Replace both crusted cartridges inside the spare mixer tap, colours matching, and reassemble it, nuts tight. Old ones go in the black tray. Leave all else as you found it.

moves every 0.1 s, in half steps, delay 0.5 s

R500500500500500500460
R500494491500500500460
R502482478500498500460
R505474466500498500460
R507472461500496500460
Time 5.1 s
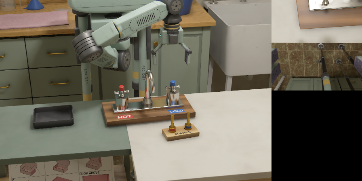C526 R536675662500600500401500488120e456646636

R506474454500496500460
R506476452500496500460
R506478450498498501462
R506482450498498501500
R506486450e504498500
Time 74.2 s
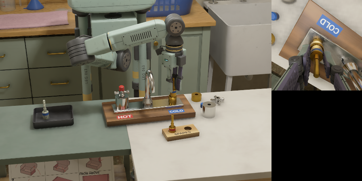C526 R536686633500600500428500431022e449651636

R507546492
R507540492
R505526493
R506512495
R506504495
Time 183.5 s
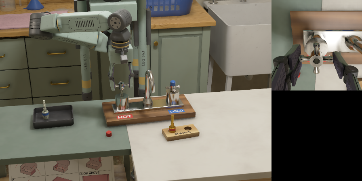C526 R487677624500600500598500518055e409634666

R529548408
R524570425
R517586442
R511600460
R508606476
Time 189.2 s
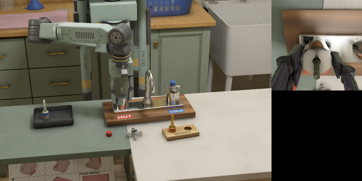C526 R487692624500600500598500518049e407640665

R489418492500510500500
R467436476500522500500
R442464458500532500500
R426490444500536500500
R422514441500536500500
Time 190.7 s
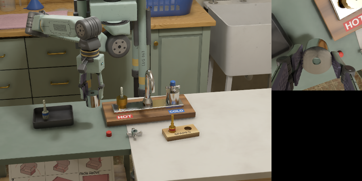C526 R460682605500600501594500466049e404636673

hold
R502502499500500500500
R500502500
hold
R500502500500500500514
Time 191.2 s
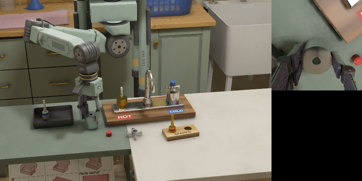C526 R459701604500600500587500451049e401643673

hold
hold
hold
hold
hold
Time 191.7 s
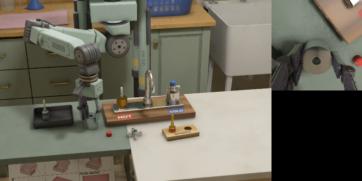C526 R459702604500600500587500451049e401643673

R500492500
R500476500
R500456500500504500500
R503436501500512500500
R507426505500522500500
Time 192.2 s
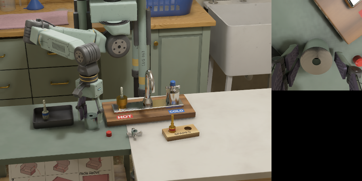C526 R459702604500600500587500451063e401643673

R514424511500530500500
R525432518500534500500e513470503
R537438528500536500500e510488493
R547452534500538500500e511484494
R555466541500538500500e514474497
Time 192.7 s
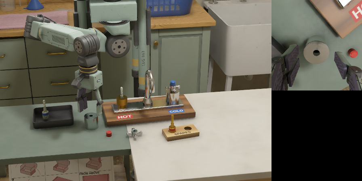C526 R459691604500600500584500445063e402639674

R561478545500536500500e512486489
R565486547502536499500e511498483
R564498546502538499500e511510474
R561510545502538499500e511502478
R548530536502536499500e506508481
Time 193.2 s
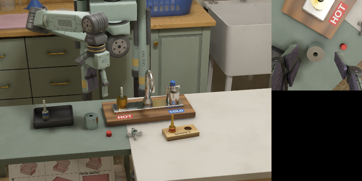C526 R468676610500600499562500422063e405632674

R530554523500536500500e498528479
R513572511500534500500e492536484
R504574503501532497500e490526494
R500564500501524497500e491516500
R500546500e495514498
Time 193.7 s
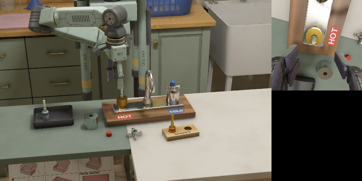C526 R484675622500600500534500406063e409630670

R500528500
hold
R500502500
hold
hold
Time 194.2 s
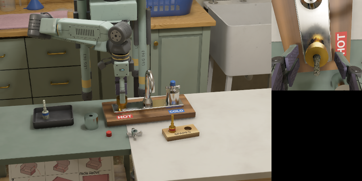C526 R487692624500600500508500400063e408636667

R498500501500500500466
hold
hold
R499500498
hold
hold
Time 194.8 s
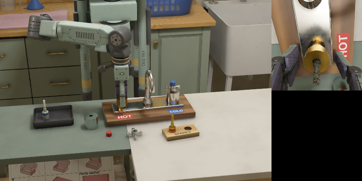C526 R487694624500600500508500400063e407637667

hold
hold
hold
hold
R500500500500476500500
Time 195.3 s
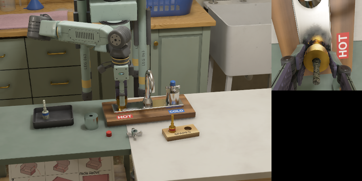C526 R487694624500600500508500400039e407637667

R500500500500432500500
R500500500500398500500
R500500500500386500500e497552477
R500500500500384500500
R500500500500384500500e500520491
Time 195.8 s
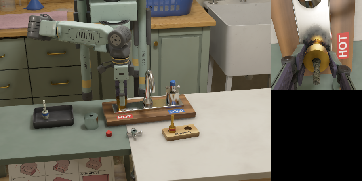C526 R487694624500600500508500400039e407637667

R500500500500386500500e501506497
R498500501498386501500e503496501
R498500501498384501500e500502500
R498500501500384500500e503494501
R500500500501386502500e501500497
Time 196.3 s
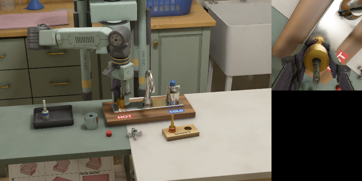C526 R487694624500600500579500439039e406648662

R500500500501386502500e502494499
R500500500500384500500e501504497
R499500498500384500500e499494503
R499500498500386500500e500502500
R499500498500384500500e499496503
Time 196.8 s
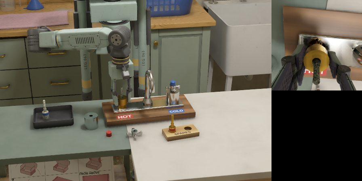C526 R487694624500600500593500536039e406648662

R499500498500386500500e499506498
R499500498500386500500e499496503
R499500498500388500500e500502500
R499500498500388500500e501494502
R500500500500386500500e501504497
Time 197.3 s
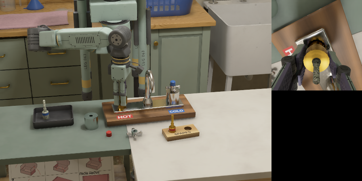C526 R487694624500600500516500599039e406648662

R500500500500384500500e501496502
R500500500500384500500e501506497
R500500500500384500500e501494502
R500500500500410500500
R500500500500454500500
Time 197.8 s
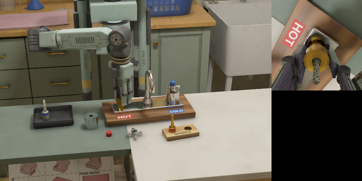C526 R487694624500600500418500557039e406648662

hold
hold
R500500500500500500510
R500500500500500500509
hold
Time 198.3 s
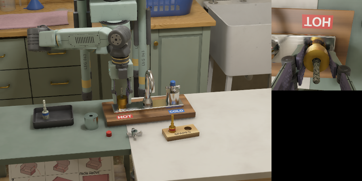C526 R487694624500600500405500469039e406649662

hold
R500500500500508500500
R500500500500544500500e503472510
R500500500500584500500
R500500500500606500500
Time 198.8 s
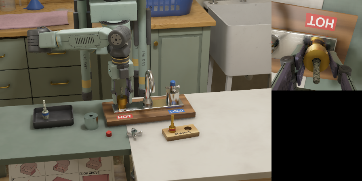C526 R487694624500600500406500467044e406649662

R500500500500610500500
R500500500500612500500e503478510
R500498500499610498500e502486508
R500500500499608498500e498504501
R500500500500610500500e502492504
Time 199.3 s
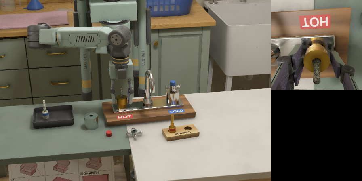C526 R487694624500600500400500497048e406644664

R500500500500612500500e501504497
R500498500500610500500e500500500
R500500500500610500500e498508496
R500500500500610500500e501496502
R500500500500610500500e500500500
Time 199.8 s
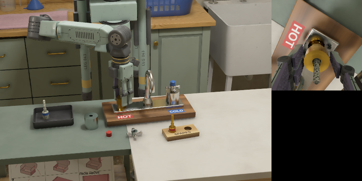C526 R487694624500600500442500582048e407638667

R500500500500612500500e498492505
R500500500500610500500e500500500
R500500500498610501500e498508496
R500500500498608501500e499504498
R500500500500608500500e500500500
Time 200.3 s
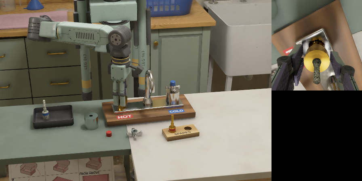C526 R487694624500600500537500593048e407638666

R500500500500610500500e499494503
R500500500499612498500e499498503
R500500500500608500500e499496503
R500500500500610500500e498508496
R500500500500610500500e501496502
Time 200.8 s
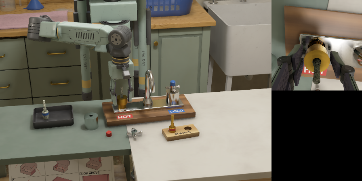C526 R487694624500600500598500519048e407638666

R500500500500604500500e499506498
R500500500500566500500e499512494
R502500499500524500500
hold
hold
